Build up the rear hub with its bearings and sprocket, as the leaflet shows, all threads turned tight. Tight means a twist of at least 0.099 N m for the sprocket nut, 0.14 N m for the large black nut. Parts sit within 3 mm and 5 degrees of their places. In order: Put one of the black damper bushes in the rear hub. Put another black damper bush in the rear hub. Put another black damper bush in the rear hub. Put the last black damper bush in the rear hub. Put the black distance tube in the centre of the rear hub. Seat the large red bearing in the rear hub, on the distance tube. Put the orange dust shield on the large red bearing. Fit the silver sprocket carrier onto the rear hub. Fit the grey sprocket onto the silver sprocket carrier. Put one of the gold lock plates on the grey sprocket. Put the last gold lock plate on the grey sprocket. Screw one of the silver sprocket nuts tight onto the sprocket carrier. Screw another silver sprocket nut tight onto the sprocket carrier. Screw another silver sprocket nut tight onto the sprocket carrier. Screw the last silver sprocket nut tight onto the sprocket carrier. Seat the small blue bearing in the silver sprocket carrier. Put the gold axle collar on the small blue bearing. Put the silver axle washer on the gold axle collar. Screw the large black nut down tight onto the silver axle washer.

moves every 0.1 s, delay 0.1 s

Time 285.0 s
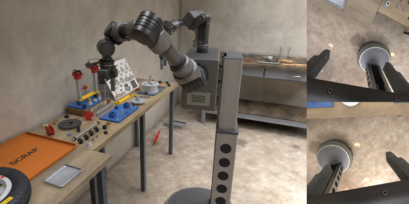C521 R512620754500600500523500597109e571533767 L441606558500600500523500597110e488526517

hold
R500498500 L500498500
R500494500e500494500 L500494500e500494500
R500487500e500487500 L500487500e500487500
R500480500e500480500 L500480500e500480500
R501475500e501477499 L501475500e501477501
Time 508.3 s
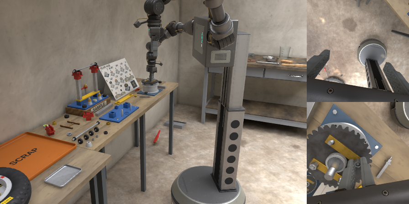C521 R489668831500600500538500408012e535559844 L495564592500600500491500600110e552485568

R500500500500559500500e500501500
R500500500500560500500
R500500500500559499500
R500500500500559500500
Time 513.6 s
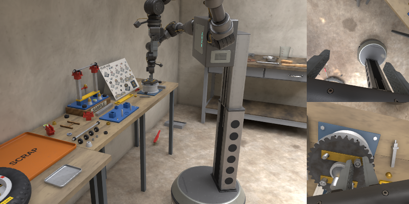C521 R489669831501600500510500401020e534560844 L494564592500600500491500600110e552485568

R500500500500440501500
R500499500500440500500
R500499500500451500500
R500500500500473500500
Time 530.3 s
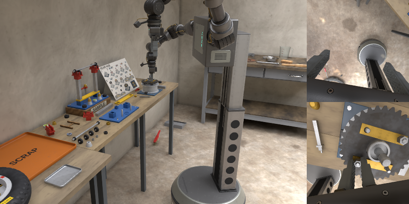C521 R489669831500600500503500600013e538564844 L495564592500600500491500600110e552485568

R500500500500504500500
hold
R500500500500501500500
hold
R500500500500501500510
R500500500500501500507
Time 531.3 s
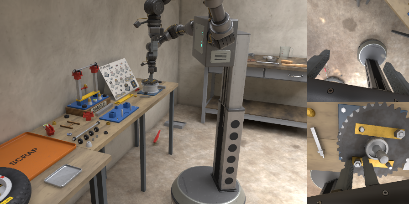C521 R489669831500600500511500599020e538565844 L494564592500600500491500600110e552485568

R498472487500497500500e502487503
R494476468500492500500e490491497
R489487449500488500505
R487497440500485500500
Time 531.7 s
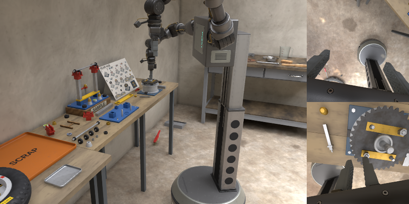C521 R488660824499600500504500600020e538561845 L495564592500600500491500600110e552485568

R487504439500485499500
R487506438500485499500
R487505439500485500500
R487505438500485500500e460510468
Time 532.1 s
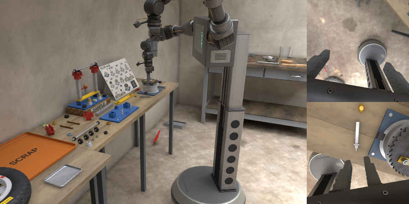C521 R482661800500600500484500599025e525565837 L494564592500600500491500600110e552485568

R487505438500485500500
R487504439500485500500
R488504444500486500500
R491503456499489500500e474505468
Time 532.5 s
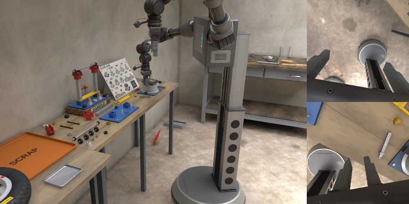C521 R477663776500600500464499593025e509570824 L495564592500600500491500600110e552485568

R495502472500493500500e483500479
R498501488e491497490
hold
hold
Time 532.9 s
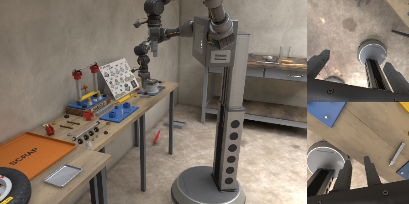C521 R475664766500600501457499590025e501571815 L494564592500600500491500600110e552485568

hold
R500500500 B501500501
B507500506
B518500517
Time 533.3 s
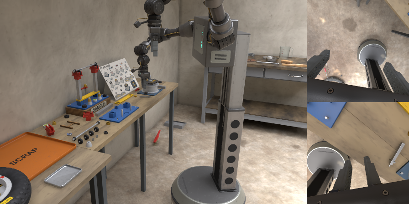C521 R474664766500600500456500590025e501570815 L495564592500600500491500600110e552485568

B531501526
R496501497 L495503496 B543501531
R495502497500500499500 B553501539
B560501548
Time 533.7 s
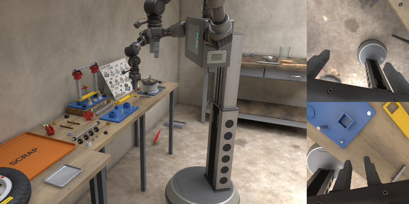C521 R454663751499600500447499585025e479570804 L493564579500600500480500598110e553485562

B564502554
L502500499 B566502559
R501499498 B563502558
L503500498 B559502555
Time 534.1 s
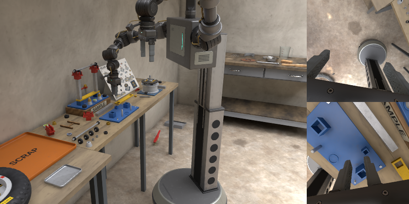C521 R419664721500600500434500575025e437570778 L486564558500600500464500593110e549485552

B553501551
B544501541
B532500531
R503498503 B520499520
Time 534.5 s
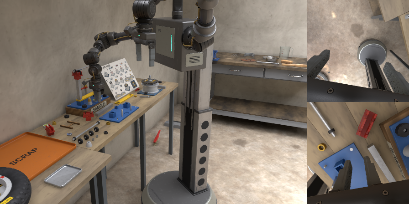C521 R396664692500600500424500565025e405570750 L485565540500600500452500588110e548485543

L503498504
R503498504
hold
hold
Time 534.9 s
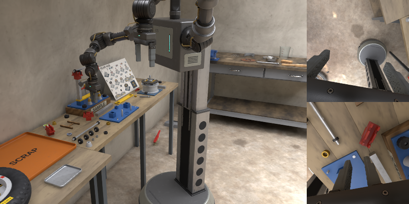C521 R394664689500600500423500564025e398570743 L485564538500600500450500587110e548485540

hold
hold
hold
hold
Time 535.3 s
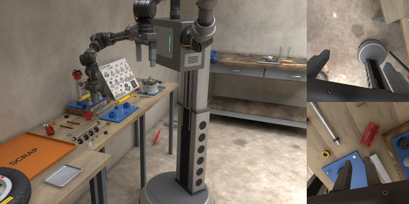C521 R394664688500600500423500564025e398570743 L485565538500600500450500587110e548485541

hold
hold
hold
R502502487500497500500 B500500500
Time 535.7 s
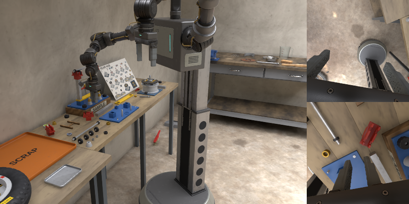C521 R394664688500600500423500563025e398570743 L486564538500600500450500587110e548485541

R506504473500494500500
R510506457500491500500
R512507448500490500500
R514507442500488500500
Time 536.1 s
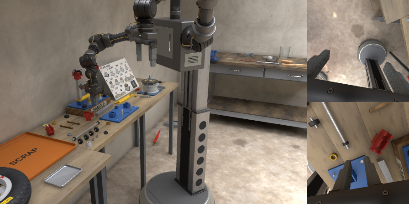C521 R396665677500600500418500557025e397572735 L486564538500600500450500587110e548485541

R514508442500488500500
R513508442500487500500e506504441
R513508442500488500500
R513507443500488501500
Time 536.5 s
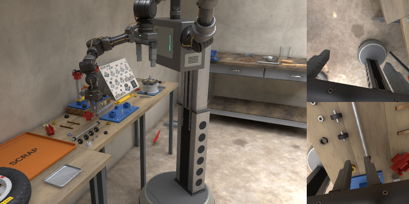C521 R401669654501600500409500542025e398576712 L486564538500600500450500587110e548485541

R514508442499488501500
R513511444499488500500
R512516448499489500500
R509530463500492500500
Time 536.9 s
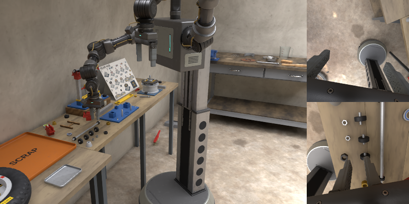C521 R406672632501600500404500527025e404578690 L486564538500600500450500587110e548485541

R504542480500495501500
R501544494
R500534500
R499519502
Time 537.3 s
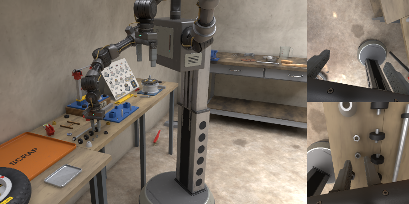C521 R408687624500600501402500521025e414586676 L486564538500600500450500587110e549485541

hold
hold
hold
R501506500
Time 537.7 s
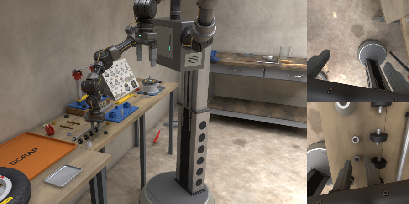C521 R408690625500600500402500521025e416589675 L486564538500600500450500587110e548485541

R501511500499500500500
R501515500
R500512501
R500508500
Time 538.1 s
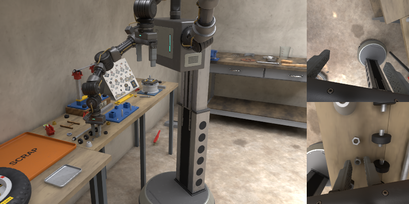C521 R408694624500600499402500521025e417591675 L486564538500600500450500587110e548485541

hold
hold
R500499500500500500475
hold
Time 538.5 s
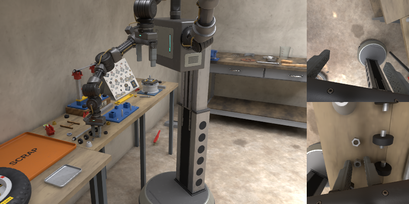C521 R408696624500600499402500521025e419592674 L486564538500600500450500587110e548485541

hold
hold
hold
hold
R500488501e492489502
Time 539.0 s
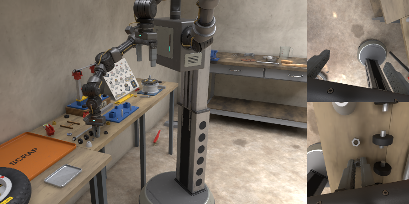C521 R408695624500600499402500521012e419592674 L486564538500600500450500587110e548485541

R500474501
R500458500
R500450502500498499500
R496449511500490500500
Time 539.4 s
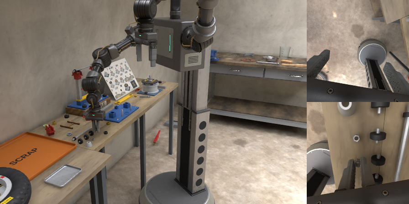C521 R408685624500600499402500521012e414586677 L486564538500600500450500587110e548485541

R492456524501480500500
R488472539501468500500
R484484549500459499500
R482493555500454499500e477479548
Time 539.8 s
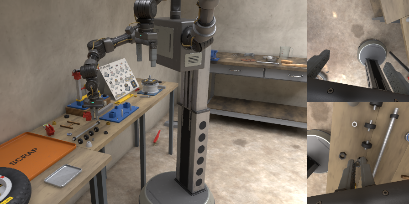C521 R405670635499600500400499491012e404575687 L486564538500600500450500587110e548485541

R481494555500454499500e481478546
R482494554500454500500e485480545
R482494554500453500500e488481546
R482494554500453500500e491481547
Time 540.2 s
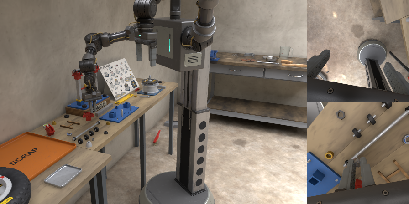C521 R398667656500600499425500434012e397567706 L486564538500600500450500587110e548485541

R482494554501454500500e494482544
R482494555500454500500e496482545
R483494552500455500500e498482542
R486495542500463500500e500488535
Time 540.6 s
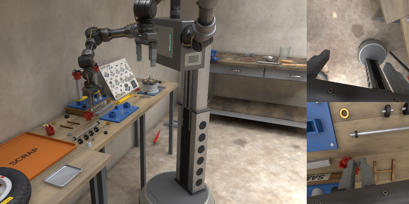C521 R391665677500600500476500403012e394560724 L486564538500600500450500587110e548485540

R490496530500473500500e502497529
R495498516500486500500e502503518
R498499506500494500500
hold
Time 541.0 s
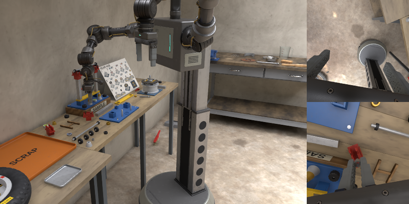C521 R388664688500600500508500400012e395557736 L486564538500600500450500587110e548485541

hold
hold
hold
B500500499
B496500493
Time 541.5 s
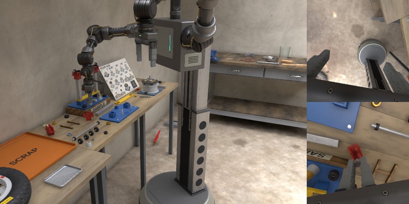C521 R388664687500600500509500400012e395557736 L486564538500600500450500587110e548485541

B488500480
R501500502 B478501464
L502498504 B470501449
B463502438
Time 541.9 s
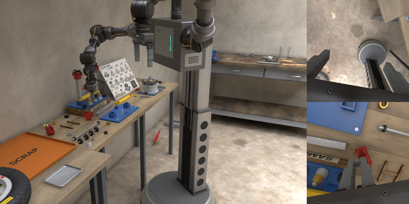C521 R392664696501600500504500400012e402557745 L482565542500600501454500589110e546485542

R502499503 L501497505 B457503429
R501499502 B454503424
B453503423
B454503424
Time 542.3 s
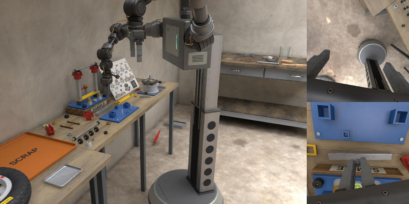C521 R415664732501600500484500401012e433557777 L473564564500600500472500596110e535485550

L501501498 B456503427
B461503435
B466502445
B474502458
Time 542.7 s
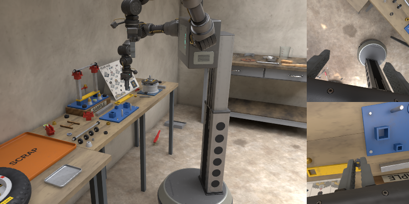C521 R446664764500600499464500407012e473557804 L468564586500600500493500600110e525485561

R498500497 L498501497 B483501473
L498502496 B492501486
R496501497 L498502496
R497501498
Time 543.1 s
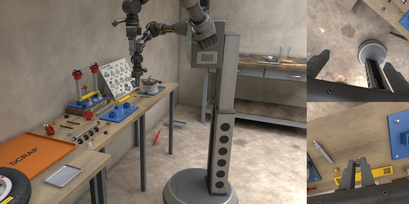C521 R462664775500600499456499410012e492557813 L468564597500600500502500600110e522485566

hold
hold
hold
hold
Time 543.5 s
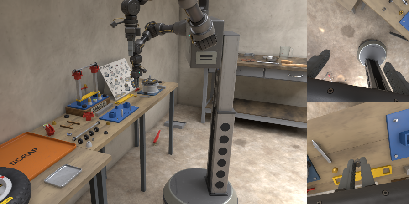C521 R461664774500600500456500410012e492557812 L467565596500600500502500600110e522485566

R500500500
hold
hold
hold
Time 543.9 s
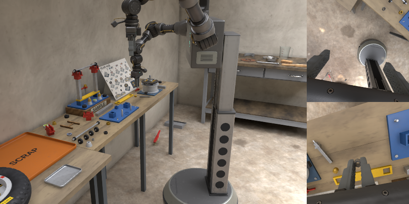C521 R461664775500600500456500410012e492557812 L467564596500600500502500600110e522485566

R503497513500489500500 B500500500
R506495527500477500500
R509493543500464500500e526492529
R511492552500456500500e530493532
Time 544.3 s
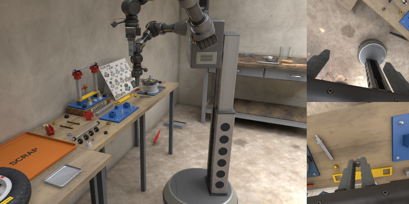C521 R462663779500600500468500405012e494556815 L467564596500600500502500600110e522485566

R512491558500452500500e536494534
R512491559500451500500e536494531
R512489558500450500500e538497529
R512491557500450500500
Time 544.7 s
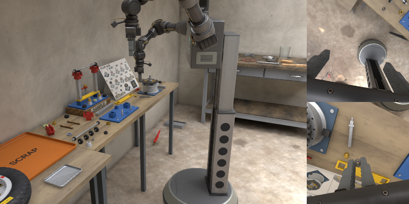C521 R466660800500600500528500404012e507554827 L467564596500600500502500600110e522485566

R512491557500451500500
R511491558500450501500
R512493557500451500500e526497514
R511498554500453500500
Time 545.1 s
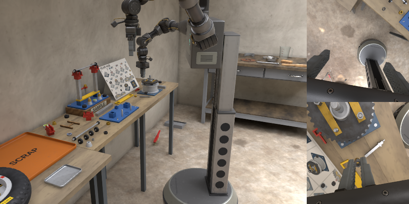C521 R471656822500600500581500441012e520552836 L467564596500600500502500600110e522485566

R508508539500466500500
R504517521500481500500
R501515507501493500500
R500507501
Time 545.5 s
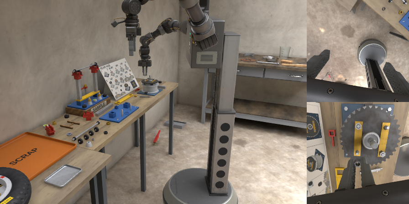C521 R475658838500600499599500484012e524553838 L468564596500600500502500600110e522485566

hold
hold
hold
R500507500499500500500
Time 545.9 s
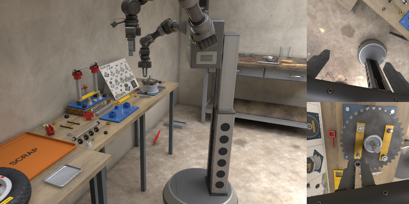C521 R475660838500600500599500486012e524554838 L467564596500600500502500600110e522485566

R499514499
R499515499
R499510499500500501500
R500507500
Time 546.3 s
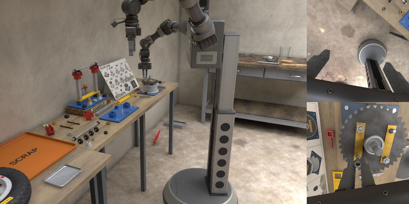C521 R475664838500600499599500486012e522556837 L467564596500600500502500600110e522485566

R501506500
R501507500
R501509500
R501510500
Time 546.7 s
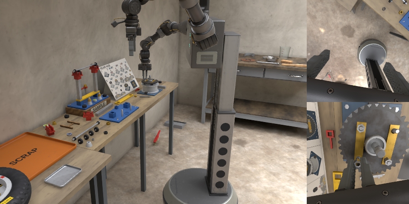C521 R474666838499600500599501486012e522557837 L468564596500600500502500600110e522485566

hold
hold
hold
R501499502
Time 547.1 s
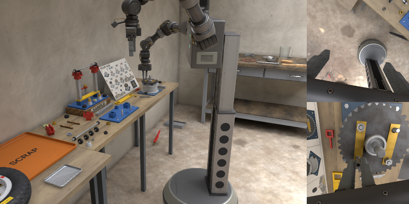C521 R474666838499600500599501486012e522557837 L468565595500600500502500600110e522485566

R499486500
R500478500
R501478499
R501486499
